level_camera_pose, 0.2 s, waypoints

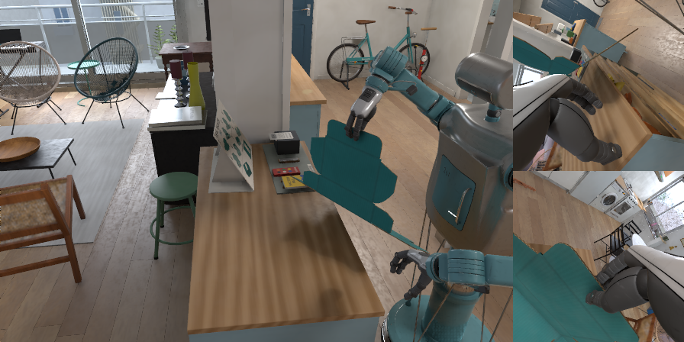R 281 470 1009, -12 98 13, -72 0 -69, 0, tips 16 42 124, 22 53 125, 4 52 126. L 364 748 705, -35 93 11, 4 13 -99, 62, tips 15 -8 124, 21 -85 125, 4 -85 125. Base. Camera 1737, -1 50 86, 100 2 0
R570617502488598513428500431000t500500500i500500500m500500500 L591687426465593511504513401062t500500500i500500500m500500500 B500500500

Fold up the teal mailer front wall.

R570618505491598515415500448000t504540475i497476487m501485491 Lt500500501
